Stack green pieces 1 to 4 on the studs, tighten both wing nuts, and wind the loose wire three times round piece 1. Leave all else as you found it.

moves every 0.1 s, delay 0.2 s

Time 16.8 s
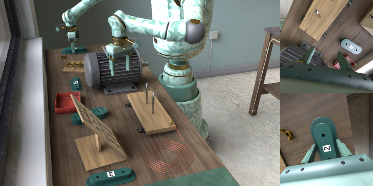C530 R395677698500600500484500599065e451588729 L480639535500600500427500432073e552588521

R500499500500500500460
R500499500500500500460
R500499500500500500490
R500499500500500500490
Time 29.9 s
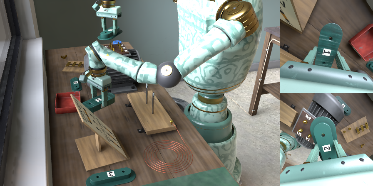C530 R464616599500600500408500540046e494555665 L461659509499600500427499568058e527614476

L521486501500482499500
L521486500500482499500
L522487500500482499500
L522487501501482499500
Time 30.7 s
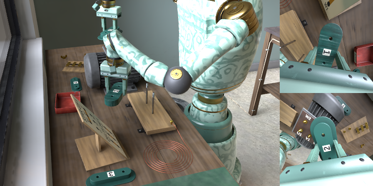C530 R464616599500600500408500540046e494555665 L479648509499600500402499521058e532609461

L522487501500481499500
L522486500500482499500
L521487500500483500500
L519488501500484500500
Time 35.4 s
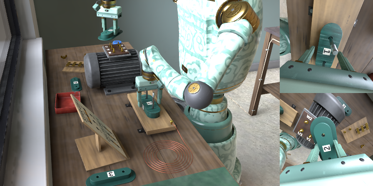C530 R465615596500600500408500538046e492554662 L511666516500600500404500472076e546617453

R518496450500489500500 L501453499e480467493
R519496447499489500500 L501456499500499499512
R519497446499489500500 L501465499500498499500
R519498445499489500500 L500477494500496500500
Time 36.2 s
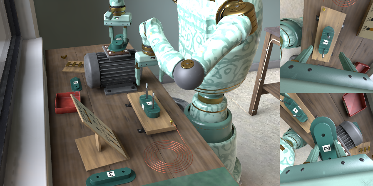C530 R479614554500600500400500509046e479548623 L510640511500600500407500464088e540597445

R518519449499488501500 L497500454500483500500
R517526452499488501500 L496499453500482500500
R516531455499488500500 L496499453500482500500
R514532459499489500500 L496500453500482500500
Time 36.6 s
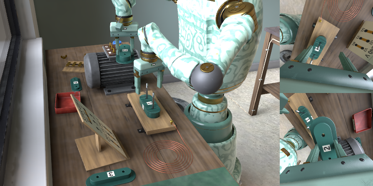C530 R487621531500600501400500491046e479554600 L508640493500600500418500443088e554595435

R512531464499490500500 L496500453500482500500
R509525473499492500500 L496499454499482500500e525495490
R506516482499495501500 L496499454499482500500
R503508491 L495500454499482500500
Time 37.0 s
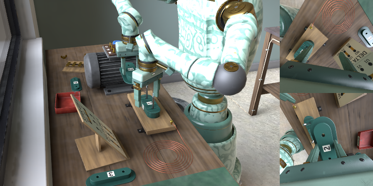C530 R493634515501600500403501475046e483566584 L507640472500600501437501423088e566592429

R501503497 L493502455500482501500
L490504457500482501500
L487506459499482500500
L484508461499482500500
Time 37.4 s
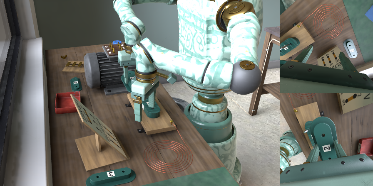C530 R494638511500600500404499473046e484568581 L504640452500600501460501408088e572590427

L481510464500482500500
L478513466500482501500
L475515468499482501500
L472518469499482501500
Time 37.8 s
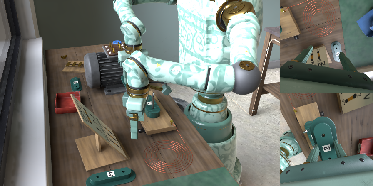C530 R494638511500600500404499473046e484568581 L497645436501600501486501401088e568591428

L469519471499482500500
L470519474499483500500
L473517478499485501500
L479512483499489501500
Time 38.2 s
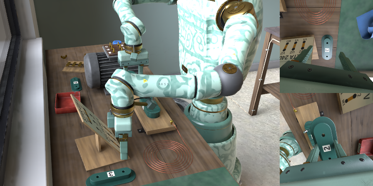C530 R494638511500600500404499473046e484568581 L485653422501600501513501401088e554595435

L486507489499493501500
L492503495499496501500
L496501499
hold
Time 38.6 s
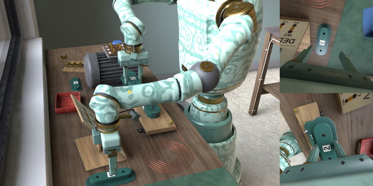C530 R494638511500600500404500473046e484568581 L477658416501600501527501404088e545595440

hold
hold
hold
hold
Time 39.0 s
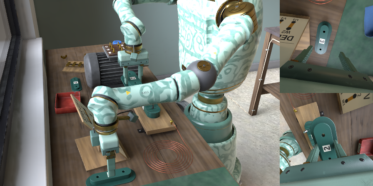C530 R494638511500600500404500473046e484568581 L477658416500600500528500404088e544595441

L501499502
hold
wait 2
R506500501
R514501502500499500500
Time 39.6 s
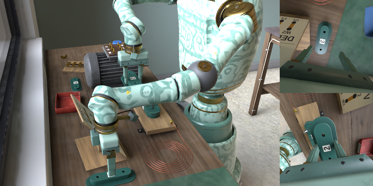C530 R494638511500600500404500473046e484568581 L477658416500600500528500404088e545596440

R524503503
R531505504
R533505504
R530505504
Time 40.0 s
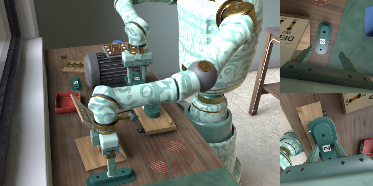C530 R501639512500600500404499472046e485567580 L477658416500600500528500404088e545596440

R519506503
R508507501
R503508500
R501508500
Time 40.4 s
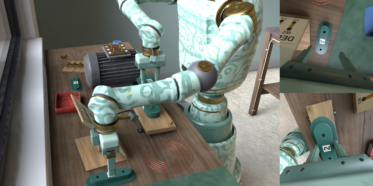C530 R511642513499600500404499472046e486568578 L477658416500600500528500404088e545595440

R501509501
R500512500
R500521500
R501529500
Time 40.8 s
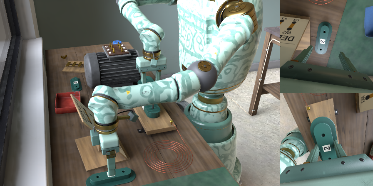C530 R512646513500600500404500472046e486571578 L477658416500600500528500404088e545596440

R501530500
R501526500
R500518500
R501510500
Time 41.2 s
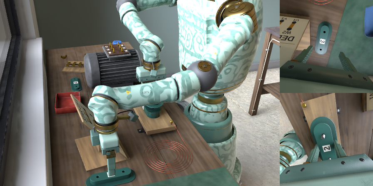C530 R512658513500600500404500472046e487580577 L477658416500600500528500404088e545596440

R501504500
hold
hold
L501506500
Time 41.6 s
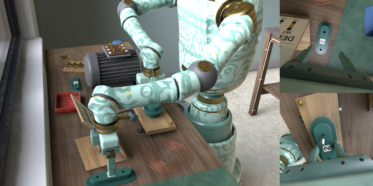C530 R512662513500600500404500472046e488582576 L477658416500600500528500404088e545595440

L501514501
R500499500 L502524502
L503530502
L503530501
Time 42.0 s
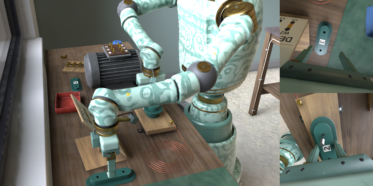C530 R512662513500600500404500472046e488582576 L477662416500600500528500404088e544598442

L502526500
L500521501
L500516500
L500508500
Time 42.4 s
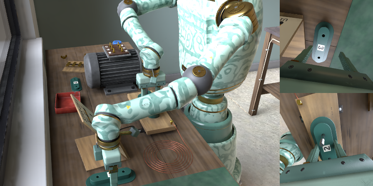C530 R512662513500600500404500472046e488582576 L478674416500600500528500404088e542602446

hold
hold
L501500500499500500460
L501500500499500500460
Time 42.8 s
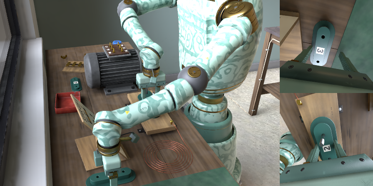C530 R512662513500600500404500472046e488582576 L478678417500600500528500404088e540603447

L501499500500500500460
L500499500500500500460
L500499501500500500490
L500499501500500500490
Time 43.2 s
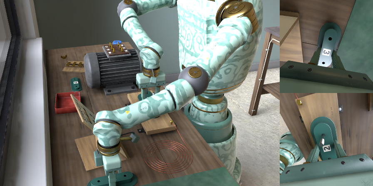C530 R512662513500600500404500472046e488582576 L478678416500600500528500404034e541603447

L500499500500500500490
hold
hold
hold
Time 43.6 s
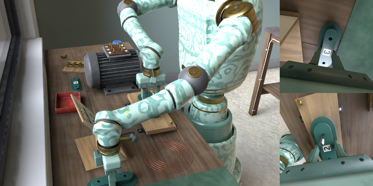C530 R512662513500600500404500472046e488582576 L478678417500600500528500404034e540603447

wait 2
R501500500500500500518 L501492501
L502484501
L505476503501502501500
R500498501 L510470505501505500500
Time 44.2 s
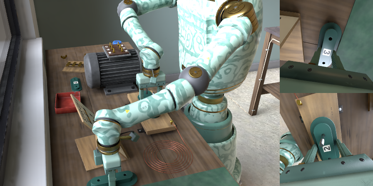C530 R512663513500600500404500472064e488582576 L478675417500600499528499404034e543602445

R500493501 L522472511500509500500
R500486501 L534477518500514500500
R501475500 L542480522501517500500
R500464501 L545480524501519499500
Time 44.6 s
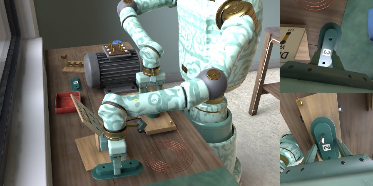C530 R512660513500600500404500472064e487580577 L486664421499600499515499401034e558600435

R498456504 L544481525501519499500
R496453509 L542481527501519499500
R490456519 L535482529500519499500
R484460528 L528483532500520499500
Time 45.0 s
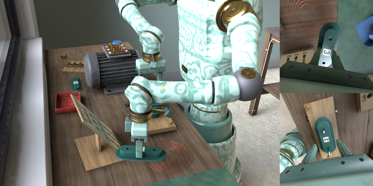C530 R511642515500600500404500472064e485567580 L505656431499600499488499401034e577594427

R481463533 L520486535501520499500
R480464535 L513487538501519499500
R480467538 L504488541500519499500
R478471540 L497489545500519499500
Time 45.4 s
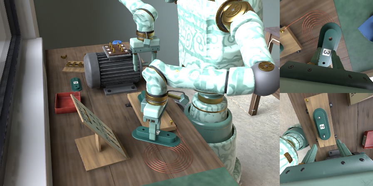C530 R503626528500600499404499472064e480555595 L514650445500600500460499408034e584590425

R476477543 L490491548501519500500
R475482545 L485492550501519500500
R475489546 L483493550500520500500
R473495547 L482493550500519500500
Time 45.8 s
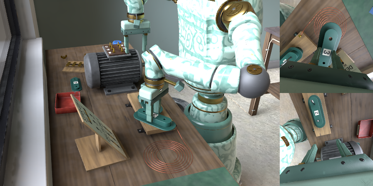C530 R494615545500600499404500472064e479549616 L510646465500600500436500423034e572594428

R473499548 L482492550500519500500
R474501549 L483492550501519500500
R474504549 L483492550501519500500
R474506548 L483492549500518500500
